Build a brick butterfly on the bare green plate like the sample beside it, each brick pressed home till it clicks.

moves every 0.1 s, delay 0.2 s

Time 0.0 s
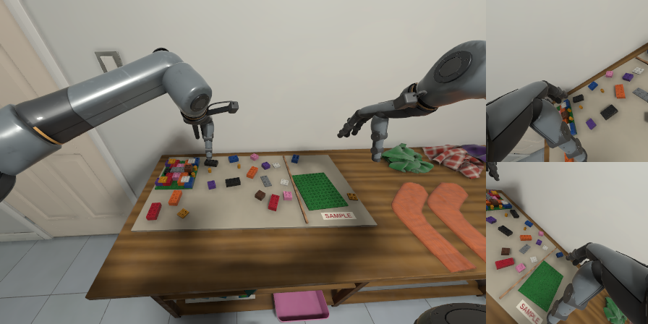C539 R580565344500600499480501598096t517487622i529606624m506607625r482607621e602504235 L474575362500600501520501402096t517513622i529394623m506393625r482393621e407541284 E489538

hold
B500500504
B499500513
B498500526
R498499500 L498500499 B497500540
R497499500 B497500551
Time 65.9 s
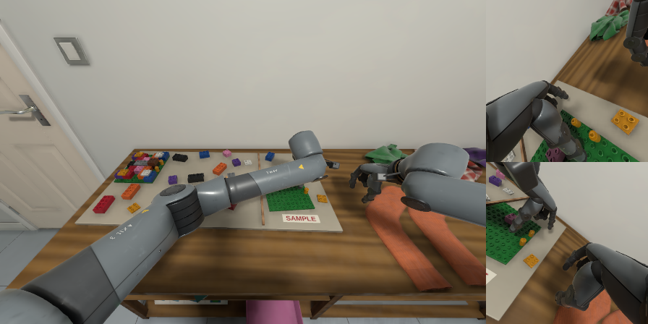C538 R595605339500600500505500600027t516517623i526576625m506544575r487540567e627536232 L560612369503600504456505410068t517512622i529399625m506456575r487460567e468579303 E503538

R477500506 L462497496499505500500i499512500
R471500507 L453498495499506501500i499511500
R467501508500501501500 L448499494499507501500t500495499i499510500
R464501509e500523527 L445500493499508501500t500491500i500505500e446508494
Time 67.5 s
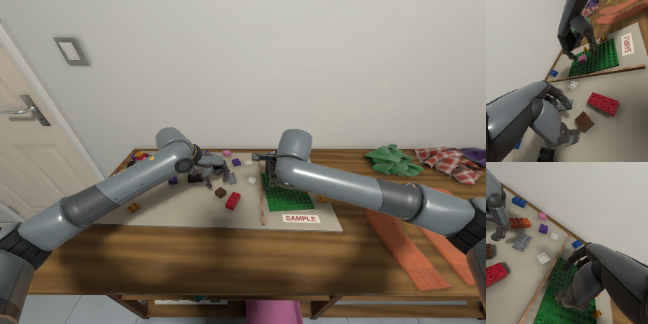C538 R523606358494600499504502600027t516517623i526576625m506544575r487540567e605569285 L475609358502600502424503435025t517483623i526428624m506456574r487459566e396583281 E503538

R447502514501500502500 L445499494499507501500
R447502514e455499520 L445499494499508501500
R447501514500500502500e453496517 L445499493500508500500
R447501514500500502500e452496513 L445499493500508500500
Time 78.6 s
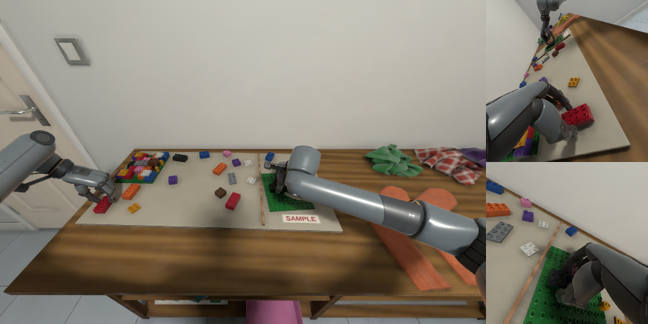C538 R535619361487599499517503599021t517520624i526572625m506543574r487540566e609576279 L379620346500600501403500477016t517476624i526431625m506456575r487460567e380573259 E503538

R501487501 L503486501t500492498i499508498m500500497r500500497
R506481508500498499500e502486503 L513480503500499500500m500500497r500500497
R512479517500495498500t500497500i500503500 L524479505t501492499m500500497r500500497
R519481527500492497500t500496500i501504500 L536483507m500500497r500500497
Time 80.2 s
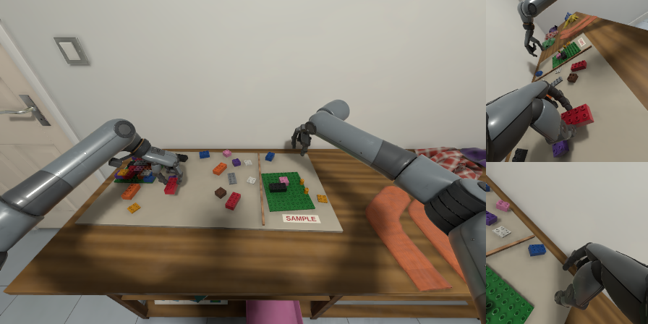C538 R562603399500600500479500598027t517517624i526576625m506543575r487540566e599564291 L440609359500600500403500474014t516475623i525432625m506456564r486457556e388577273 E503538

R500501499 L552499510e522503524
L552499510e525504524
L552500511501499499500e528504524
L553500511
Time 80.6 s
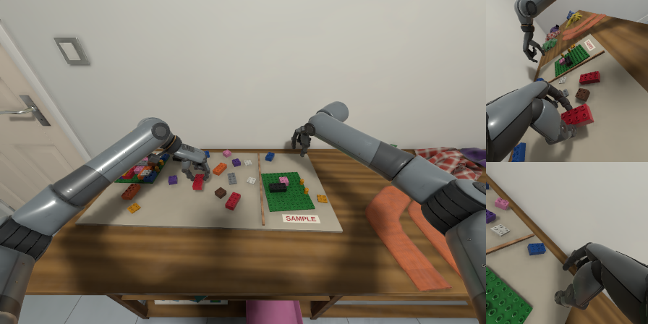C538 R562605400500600500479500598027t517517624i526576625m506543575r487540566e599564291 L461609363499600500404499473014t516475623i525432625m506455563r486457556e397580284 E503538

L553500510
L553499511
L552499511500499500500
L552499511
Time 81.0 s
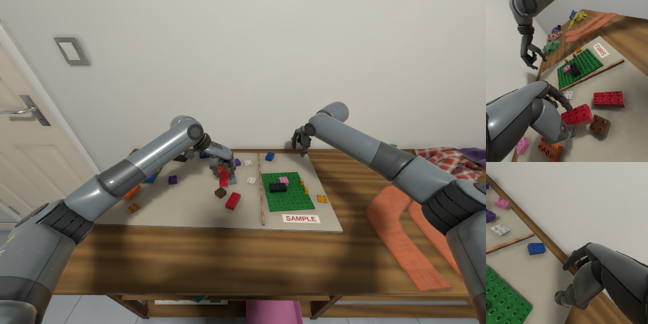C538 R562605399500600500480500598027t517517624i526576625m506543575r487540566e599564291 L484609368500600500404500473014t516475623i525432625m506455563r486457556e411581295 E503538

L552500511501499500500
L552500510
L550501510t503493499
L545504510
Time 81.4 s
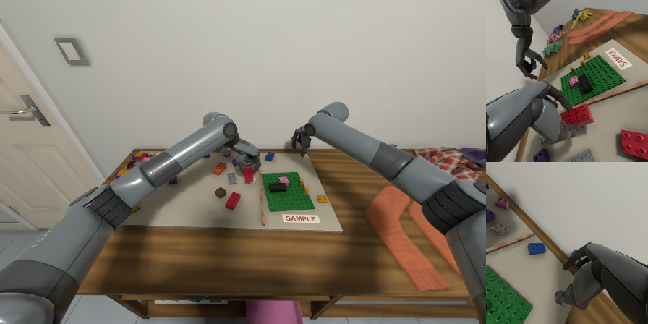C538 R562605399500600500480500598027t517517624i526576625m506543575r487540566e599564291 L510608373500600500404500472014t516475623i525432625m506455563r486457556e429579303 E503538

L538507508501499499500
L523511505
L509513503
L501511501
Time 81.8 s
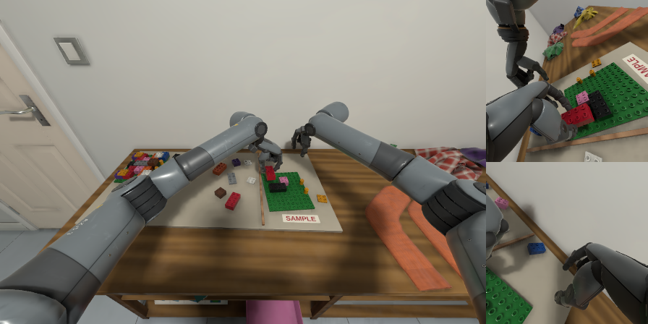C538 R562605399500600500480500598027t517517624i526576625m506543575r487540566e598564291 L530610377500600500404500471015t518475624i525432625m506455563r486457556e447576307 E503538

L500506500
L500502500
L500501500
hold
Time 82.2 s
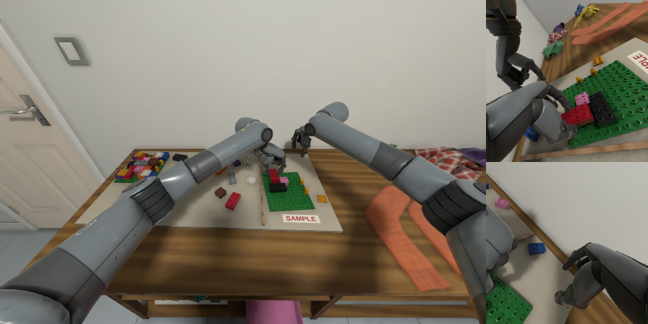C538 R562605399500600500480500598027t517517624i526576625m506543575r487540566e599564291 L532614378500600501404500471015t518475624i525432625m506455563r486457556e450577307 E503538

hold
hold
Lt500492498
hold
hold
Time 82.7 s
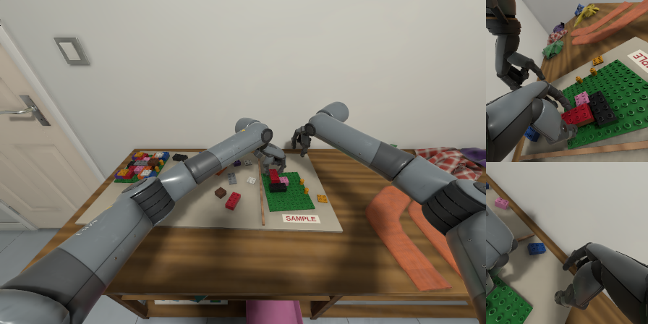C538 R562605399500600500480500598027t517517624i526576625m506543575r487540566e599564291 L532615378500600501404501471015t518475624i525432625m506455563r486457556e450577307 E503538

L502502498499501500500
L504504496499502500500
L504504497
L501503499
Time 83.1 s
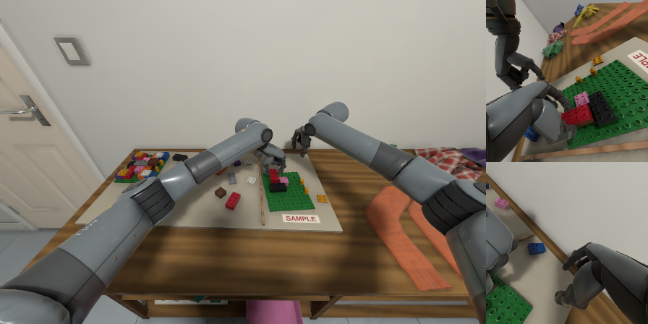C538 R562605399500600500480500598027t517517624i526576625m506543575r487540566e599564291 L533615378500600500404500471015t516475623i525432625m506455563r486457556e450577307 E503538

L500503499
L500503500
L500502500
hold
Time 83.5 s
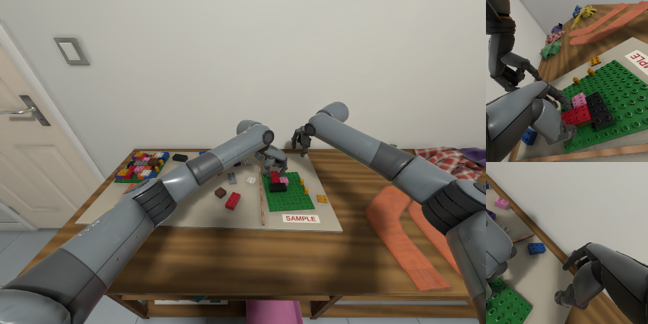C538 R562605399500600500480500598027t517517624i526576625m506543575r487540566e599564291 L534617377500600500404500472015t516475623i525432625m506455563r486457556e451578306 E503538

L500502500
hold
hold
L500502500t502490498i499511497r500500501
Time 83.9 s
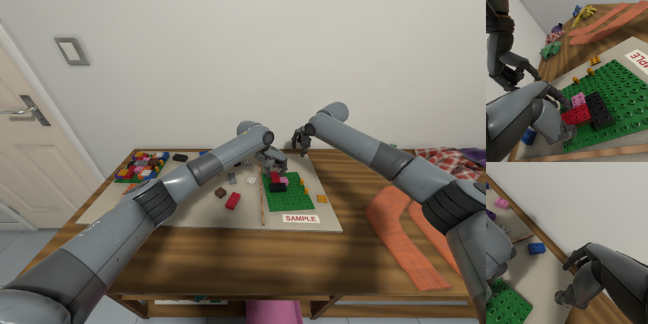C538 R562605399500600500480500598027t517517624i526576625m506543575r487540566e599564291 L534617377500600500404500472015t517475623i525432625m506455563r486457556e451578307 E503538

L500503500t502480495i498520494m500500502r500501502
L500505500t504470489i498529488m500500501
L499508499
L499511499t505469489m500500499r500500499
L499513498499500500500t505470490e497503499
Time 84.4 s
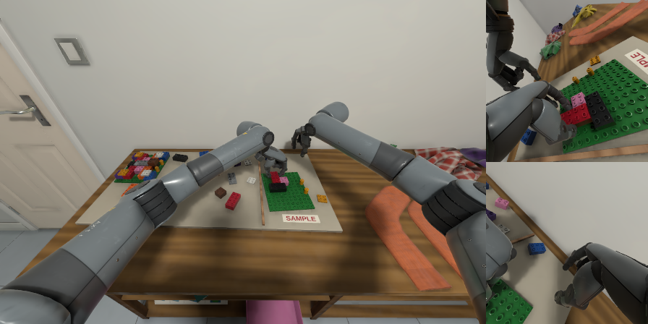C538 R562605399500600500480500598027t517517624i526576625m506543575r487540566e599564291 L534618377501600500404501472013t516474623i525433624m506455565r487458558e451578307 E503538

L499516497t505471490i498529488r500499499
L499517498
L499517498
Lt503477493i498522492
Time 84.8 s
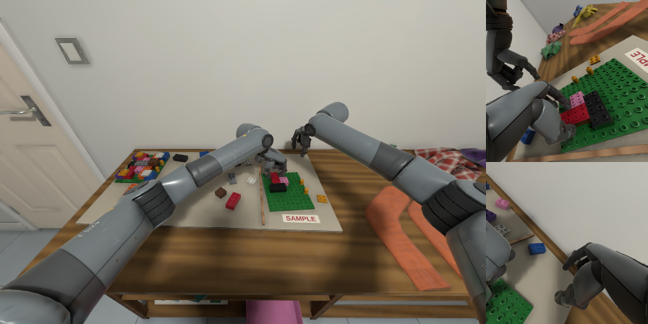C538 R562604400500600500480500598027t517517624i526576625m506543575r487540566e599564292 L534619377502600501404502472013t515473623i525433624m506455564r486457557e450579307 E503538

L499512499t501492498i499508498
L499507500t500501500i500499500
L500503501t500502500i500499500
L500498501t500502500i500499500
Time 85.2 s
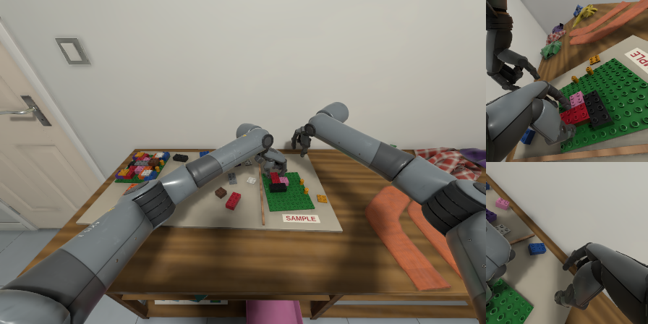C538 R562605400500600500480500598027t517517624i526576625m506543575r487540566e599564292 L534619377501600500404501471014t515474623i525432624m506455564r486457557e450579307 E503538

L500495501t500502500i500498500
Lt500502500i500497500
L500498500i500498500
Lt501502500m500501503r500501502
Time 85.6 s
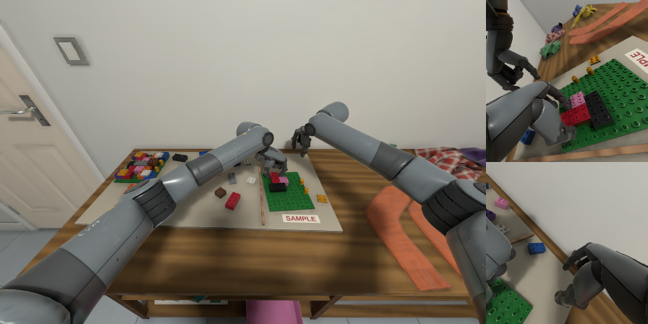C538 R562605399500600500480500598027t517517624i526576625m506543575r487540566e599564291 L533618377501600499404500472018t515477623i526430625m506455564r486457557e450578306 E503538

L500499500m500500506r500501505
Lm500501507r500501505
Lt501501501m500500506r500501505
Lm500500505r500501505
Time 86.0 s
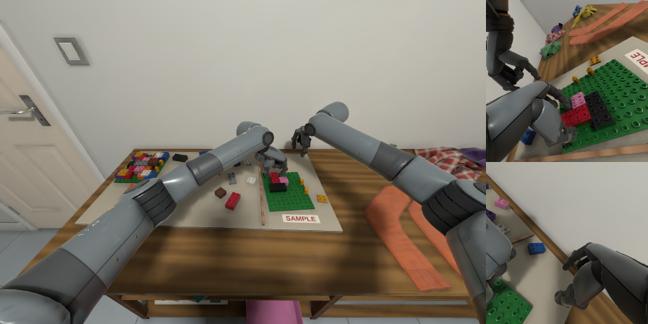C538 R562605399500600500480500598027t517517624i526576625m506543575r487540566e599564291 L534618377501600500404500472020t516479623i526429625m506456568r487458560e450578306 E503538

R498500500 L500496500m500500504r500501504
R495500500 L500490500r500501503
R492500500 L493485502500498500500t500504500i500495501
R491500500 L480483506500494500500
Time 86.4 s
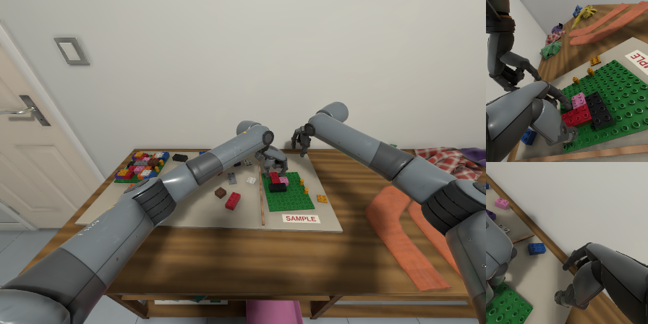C538 R562605399500600500480500598027t517517624i526576625m506543575r487540566e598564291 L534616377501600500404501472021t516480624i526429625m506456574r487459565e450578307 E503538

R489500500 L467486510500489500500i500496500
R485501501501499500500 L457492514500485500500
R482501501 L451497516500483500500
R481501501 L449498516500483500500e466502494
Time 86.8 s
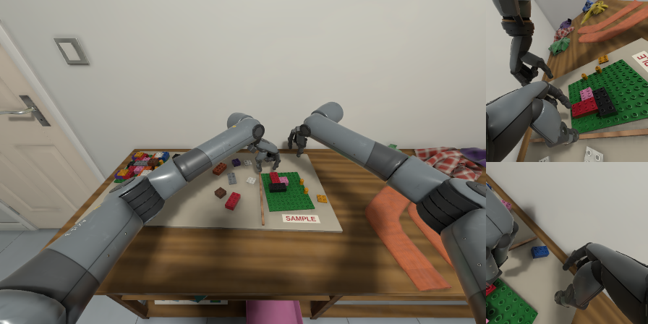C538 R557605400500600500479500598027t517517624i526576625m506543575r487540566e597565292 L523610380501600500408501461026t516483624i526424625m506456575r487460566e444577307 E503538

R473501501e490498507 L448499516500483500500e468500493
R460502502501501500500 L448499516500483500500
R450502502 L449499517500482500500
R447503502501500501500 L448499517500482501500
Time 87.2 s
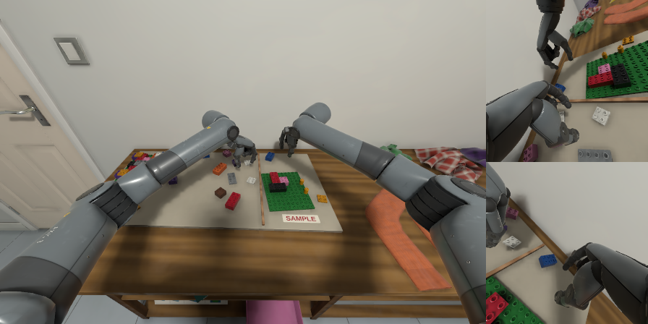C538 R547606400500600501479499598027t517517624i526576625m506543575r487540566e593565294 L501609387501600500421501438027t516483624i526424625m506456575r487460566e429578304 E503538

R447503502 L448499517500482501500
R448503502502500501500 L449499516500483500500
R448503502e466500510 L448499516500483500500
R449504502e463497509 L448499517500483501500
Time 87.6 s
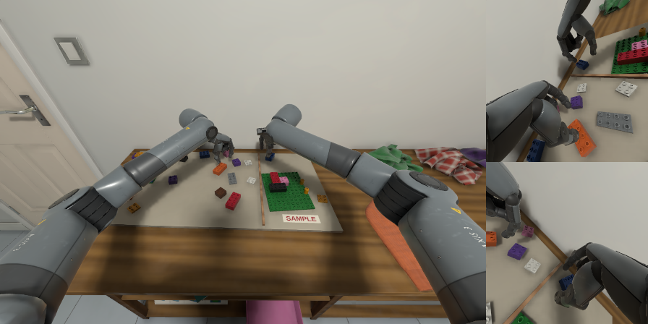C538 R524607401499600502479497598027t517517624i526576625m506543575r487540566e581566300 L478608395501600500441501419027t516483624i526424625m506456575r487460566e419578300 E503538

R452504502501500500500 L448498517500482501500
R457507502502500500500 L449498517500482500500
R468509501 L449499517500483501500
R481512501 L449499517500483501500e495491499
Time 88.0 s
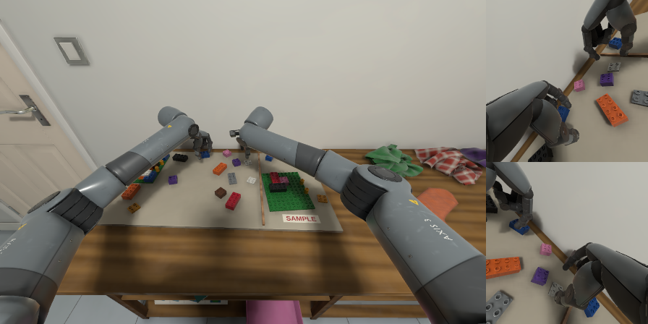C538 R502609402498600504479496598027t517517624i526576625m506543575r487540566e565566304 L456608402501600500464500407027t516483624i526424625m506456575r487460566e413577298 E503538

R492510501 L451500516501483501500
R498506500 L456502514501485501500
R500503499 L467506510500488500500
R500502499 L479509507500493500500
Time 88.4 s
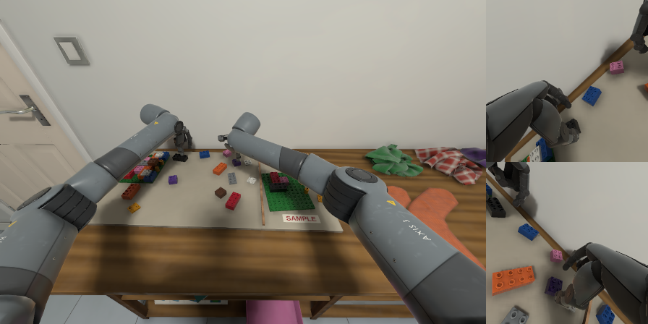C538 R495613403499600505479495598027t517517624i526576625m506543575r487540566e556567304 L434608409500600500489501401027t516483624i526424625m506456575r487460566e411574297 E503538

L490509504501496501500
L497506501
R501500500 L500503500500500500500
hold
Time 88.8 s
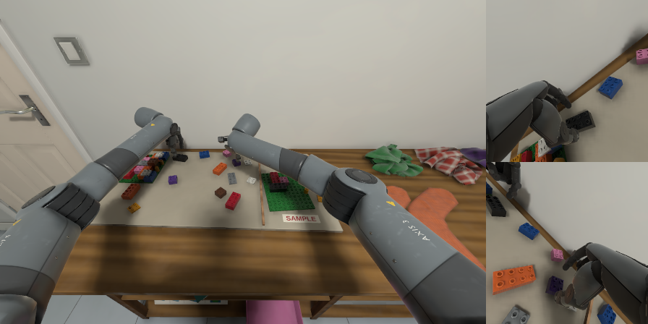C538 R495614402498600505479495598027t517517624i526576625m506543575r487540566e556568304 L425611412500600501499501400027t516483624i526424625m506456575r487460566e413574298 E503538

L500501500
R500500500 L500500500
hold
hold
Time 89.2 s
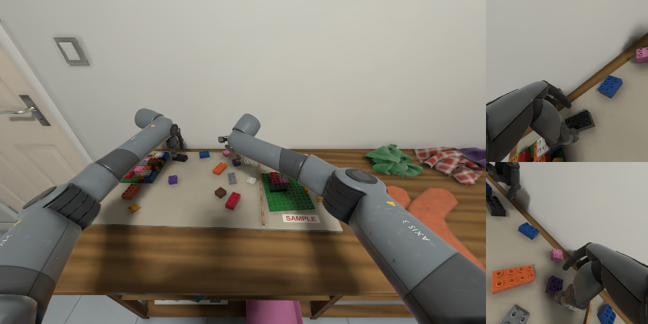C538 R495614403498600505479495598027t517517624i526576625m506543575r487540566e556568304 L425612412500600501499501400027t516483624i526424625m506456575r487460566e413574298 E503538

hold
R500504500
R500508499
R500512499500499500500
R500513500t500504500i500498500
R500511500t500506500i500496500
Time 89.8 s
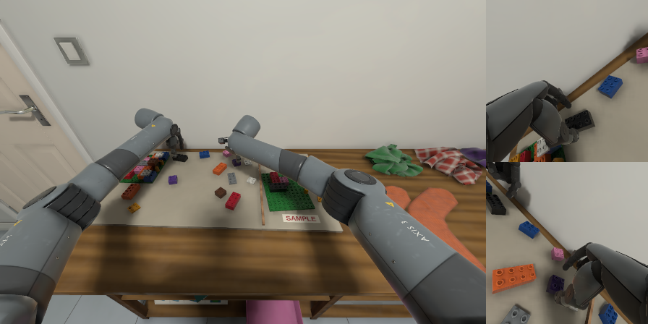C538 R495615402498600505479495598027t517517624i526576625m506543575r487540566e556569304 L425612412500600501499501400027t516483624i526424625m506456575r487460566e413574298 E503538

R500508500t500506500
R500505500t500505500i500496500
Rt500504500i500496500
Rt500504500i500496500
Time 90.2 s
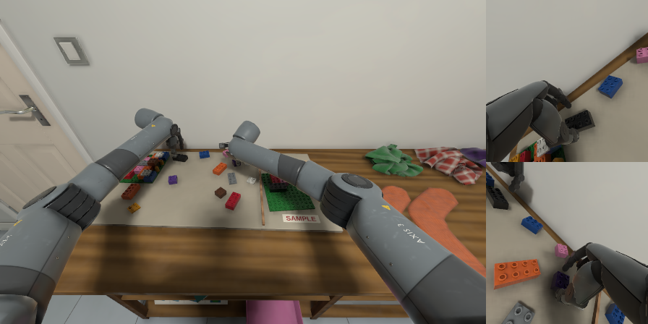C538 R495620402498600505478495597020t517521624i526573625m506543575r487540566e555571303 L425612412500600501499501400027t516483624i526424625m506456575r487460566e413574298 E503538

Rt500504500i500496500
Rt500501500i500499500
Rt500504499i500496499m500500498r500500499
R500499500t501507498i500493498m500500497r500500497
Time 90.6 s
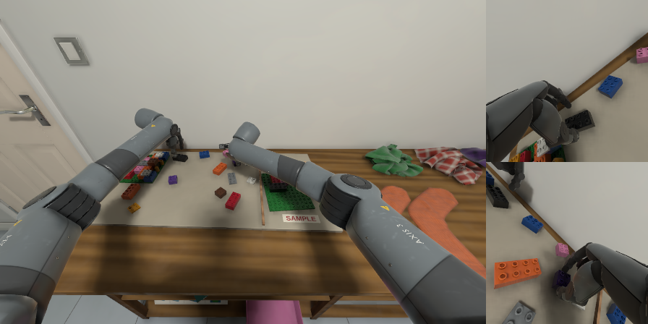C538 R495621402498600505478495597015t517525624i526570625m506543575r487540566e555571303 L425612412500600501499501400027t516483624i526424625m506456575r487460566e413574298 E503538

R501493500
R502485498500501501500t501508499i499493499m500500497r500500497
R510479491500504501500t501508499m500500497r500500497
R520478482500506500500m500500497r500500497e536494500
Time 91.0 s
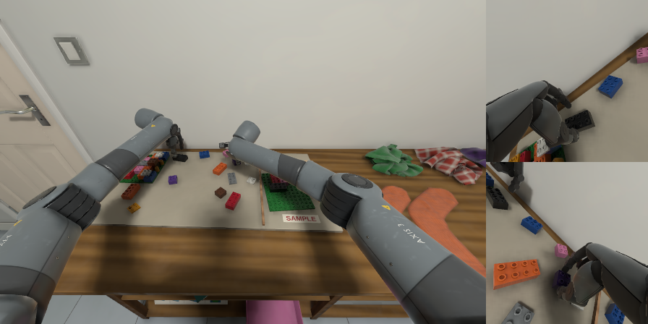C538 R495619402498600505479495598014t517526623i525569624m506543572r487540564e555571303 L425612412500600501499501400027t516483624i526424625m506456575r487460566e413574298 E503538

R530483474500509499500m500500497r500500497e547495495
R537489468500512500500e549502491
R540495465499513500500t501507498m500500497r500501497e548506486
R540499465499513500500e544506483
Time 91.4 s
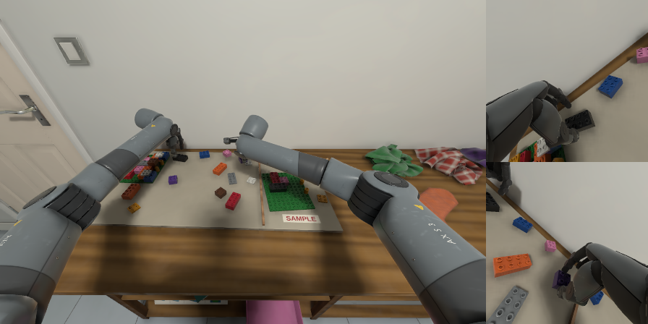C538 R504611394499600506490494599014t516526624i526569625m506544569r487540560e570569303 L425612412500600501499501400027t516483624i526424625m506456575r487460566e413574298 E503538

R538503467499513500500m500500497r500501498e538504483
R533507471499511499500
R521511481499507499500t502507499i499492498m500501498r500501499
R509515491
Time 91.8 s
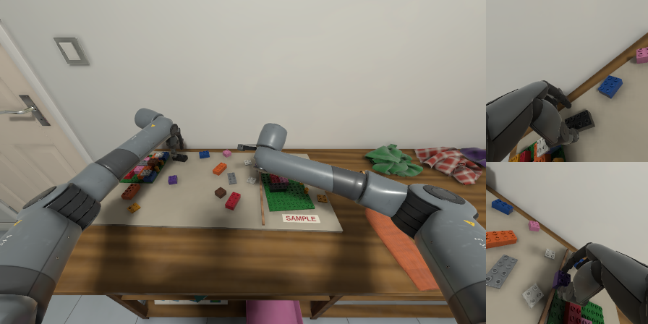C538 R521610380499600506509494599014t516526623i526569625m506544566r487541558e589571296 L425612412500600501499501400027t516483624i526424625m506456575r487460566e413574298 E503538

R503512498499501500500
R500507499
hold
R500501500
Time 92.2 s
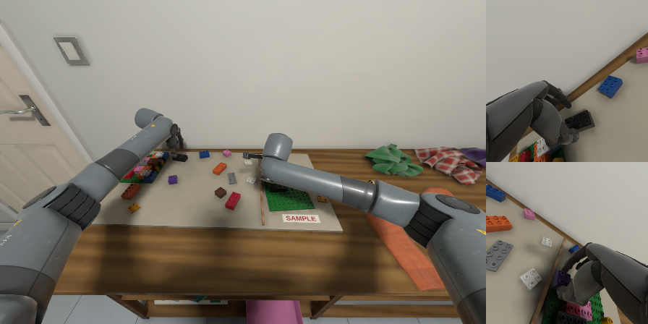C538 R525615376500600505513495599014t517526624i525569625m506545564r487542557e594574292 L425612412500600501499501400027t516483624i526424625m506456575r487460566e413574298 E503538

hold
hold
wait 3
R502502500500502499500
R504504500500503499500
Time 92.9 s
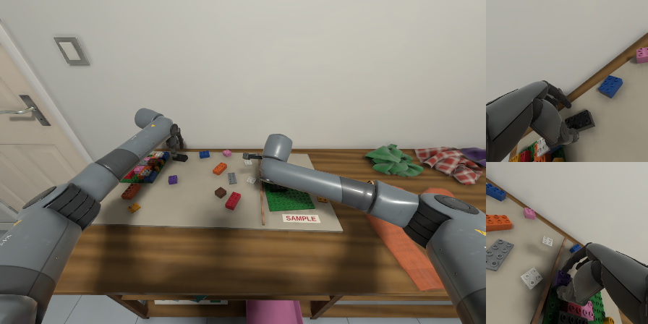C538 R525616376500600505513495599014t517526624i525569625m506545564r487542557e594574292 L425612412500600501499501400027t516483624i526424625m506456575r487460566e413574298 E503538

R503504500
R502503500501501500500
R501503500
R501503500
